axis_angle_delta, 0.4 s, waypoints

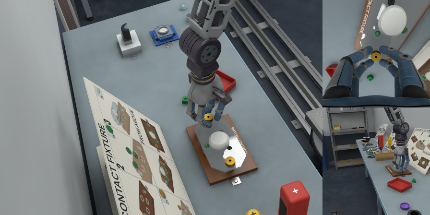R 732 133 53, 0 0 -100, 91 42 0, 14, tips 19 -15 147, 18 15 147, -18 15 146, -18 -14 147. Base. Camera 940 869 924, -8 -68 -72, -95 28 -16

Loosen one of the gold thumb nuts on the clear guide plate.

position: 0.0 0.0 -0.1; rotation: 0.00 0.00 -1.00 56.0; gripper: 1.4; thumb: 0.0 0.0 0.0; index: 0.0 0.0 0.0; middle: 0.0 0.0 0.0; ring: 0.0 0.0 0.0
base: 0.0 0.0 0.0
